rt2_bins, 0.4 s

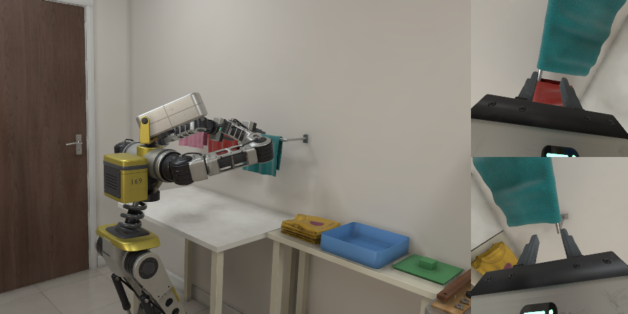R 574 -100 430, 97 1 -26, 26 1 97, 44. L 570 100 431, 96 1 -26, -26 -1 -97, 44. Base. Camera -833 -1451 649, 67 73 -16, 74 -67 4

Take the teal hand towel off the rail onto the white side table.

0 179 133 132 129 138 130 153 178 130 132 129 137 129 154 128 128 128
